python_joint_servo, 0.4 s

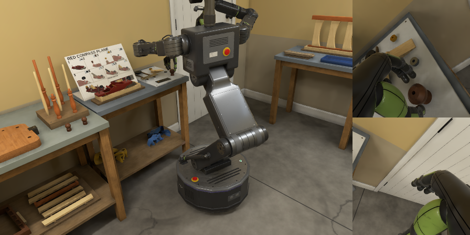R joints 102 53 -69 123 78 -98 66, 432 -192 1063, 0 0 -100, 100 0 0, 96, tips 15 -12 123, 21 106 124, 4 106 125, -13 107 122, -28 104 102. L joints 80 19 -94 102 42 -92 100, 497 29 818, 0 1 -100, -96 -27 0, 49, tips 15 -16 124, 24 -80 125, 6 -80 125, -10 -40 65, -21 -39 59. Torso joints 341. Base. Camera -1255 821 1443, 80 -36 -48, -45 -89 -7
right.servo_j([1.780, 0.933, -1.210, 2.143, 1.357, -1.709, 1.149])
right.gripper.move(0.096)
right.move_thumb(0.015, -0.012, 0.123)
right.move_index(0.021, 0.106, 0.124)
right.move_middle(0.004, 0.106, 0.125)
right.move_ring(-0.013, 0.107, 0.122)
right.move_little(-0.028, 0.104, 0.102)
left.servo_j([1.389, 0.327, -1.635, 1.782, 0.741, -1.613, 1.753])
left.gripper.move(0.049)
left.move_thumb(0.015, -0.016, 0.124)
left.move_index(0.024, -0.080, 0.125)
left.move_middle(0.006, -0.080, 0.125)
left.move_ring(-0.010, -0.040, 0.065)
left.move_little(-0.021, -0.039, 0.059)
torso.move(0.341)
base.move(0.000, 0.000, 0.000)

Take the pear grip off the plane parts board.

left.servo_j([1.371, 0.324, -1.645, 1.770, 0.722, -1.604, 1.761])
left.gripper.move(0.052)
left.move_thumb(0.015, -0.013, 0.124)
left.move_middle(0.007, -0.080, 0.125)
left.move_ring(-0.010, -0.040, 0.066)
left.move_little(-0.021, -0.039, 0.060)
